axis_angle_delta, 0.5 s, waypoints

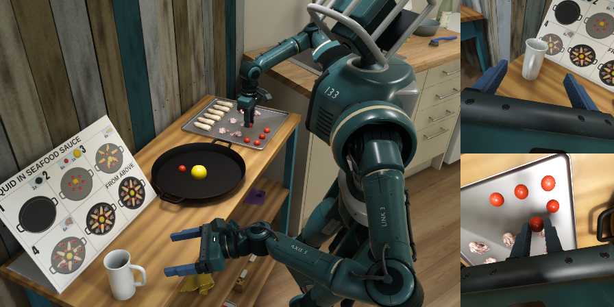R 318 -388 68, 0 0 -100, 46 89 0, 22. L 495 339 136, 97 1 -25, 2 -100 1, 94. Base. Camera 334 1002 871, 3 -83 -56, -100 -4 -1

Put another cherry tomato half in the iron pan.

right position: 9.0 9.2 2.3; rotation: -0.01 0.05 1.00 4.7; gripper: 1.5
left position: 0.1 0.0 0.0; rotation: -0.13 0.99 -0.02 0.1
base: 0.0 0.0 0.0
